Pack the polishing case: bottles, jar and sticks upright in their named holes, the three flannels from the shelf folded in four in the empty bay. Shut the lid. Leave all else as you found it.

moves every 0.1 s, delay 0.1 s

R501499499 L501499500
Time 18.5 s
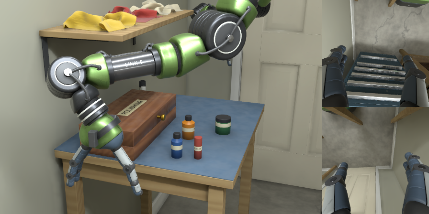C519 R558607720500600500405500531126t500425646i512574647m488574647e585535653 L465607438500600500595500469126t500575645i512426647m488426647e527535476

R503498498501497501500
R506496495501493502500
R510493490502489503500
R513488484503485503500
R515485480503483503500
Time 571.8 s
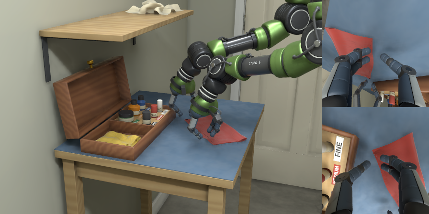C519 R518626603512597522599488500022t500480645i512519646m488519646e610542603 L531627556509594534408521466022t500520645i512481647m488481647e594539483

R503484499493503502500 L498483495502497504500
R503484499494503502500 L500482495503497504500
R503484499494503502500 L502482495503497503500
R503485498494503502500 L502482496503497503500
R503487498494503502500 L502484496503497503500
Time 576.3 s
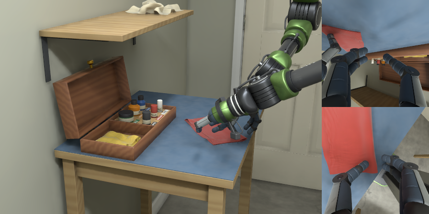C519 R563630567501592540593485534029t500476645i512522646m488522647e623541616 L531616539466567566411500455035t500527645i512475647m488475647e620528468

R500506501
R500506501
R500505501
R500503501
R500502501
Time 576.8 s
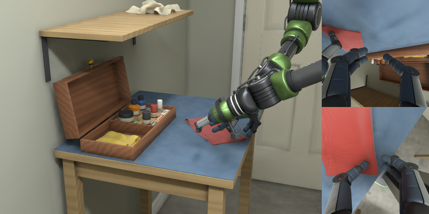C519 R563633567501592540593485534028t500477645i512522646m488522647e622541615 L531616539466567566411500455035t500527645i512475647m488475647e620527468

hold
Rt500499501
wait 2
Rt500502501i500497500m500497500
R500501501t500504500i500496500m500495500
R499502501501500499500t500505500i500496500
R499502500t500505500i500496500m500495500
R498501500t500505500i500496500m500495500
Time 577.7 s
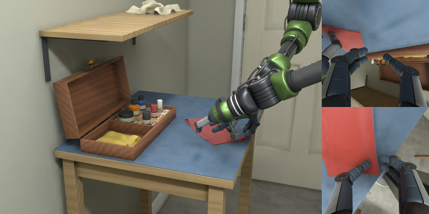C519 R562633567501592540593485534019t500482645i512518646m488517647e622541614 L531616539466567566411500455035t500527645i512475647m488475647e620528468

R498501500t500505500i500496500m500495500 L501500500
R498502500t500505500i500496500m500495500
R497502499t500505500i500496500m500495500
R497501499t500505500i500496500m500494500
R497502499t500505500i500496500m500493499
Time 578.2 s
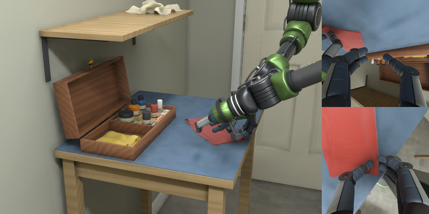C519 R561633566501591541593484534007t500489645i512512646m488514648e621541613 L531616539466567566411500455035t500527645i512475647m488475647e620527468

R497502499t500505500i500496500m500492499
R497502499t500505500i500496500m500491498
R497502499t500505500i500495500m500490498
R497501499t500505500i500495500
Rt500505500i500495500m500489498
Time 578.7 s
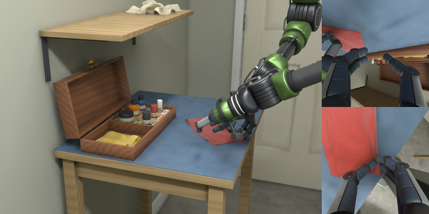C519 R561633566502591541593483534000t500495646i512507647m488516649e621541612 L531616539466567566411500455035t500527645i512475647m488475647e620527468

Ri500494499m500488497
R499501500i500493499m500487497
R499501500t500503499i500497499m500486497
Rm500487497
Ri500497498m500486496
Rt500508496i500492497m500487495
Rt500518490i500484493m500479491
Rt500527482i500476487m500474486
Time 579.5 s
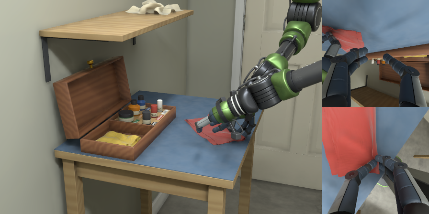C519 R561632566502591541593483534000t500496647i512507648m488511649e621541612 L531616539466567566411500455035t500527645i512475647m488475647e620527468

Rt500529480i500474486m500473485
hold
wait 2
R499499500
R499498500499500501500
R500496500
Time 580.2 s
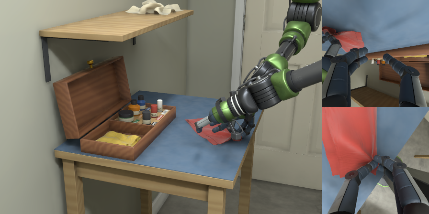C519 R560632566501591541593484534000t500498645i512504647m488508648e621541612 L531616539466567566411500455035t500527645i512475647m488475647e620527468

R500496500t500526482
R500495500t500521487i500484491m500479490
R500495500t500516491i500489494m500484493
R500493500t500513494i500491496m500487495
R500493500
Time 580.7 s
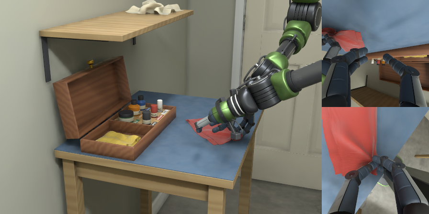C519 R560631566501592540593485534000t500499645i512502646m488508648e622541613 L531616539466567566411500455035t500527645i512475647m488475647e620527468

R501494500m500487494
R501497501
hold
hold
R500500500
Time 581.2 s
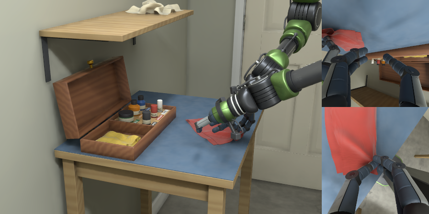C519 R560629566501592540593485534000t500499645i512503647m488508648e622541614 L531616539466567566411500455035t500527645i512475647m488475647e620527468

hold
R500498500499501500500
R499495500
R498491500499502500500
R497487499499502500500
R496485499498502500500
R496484499497502501500
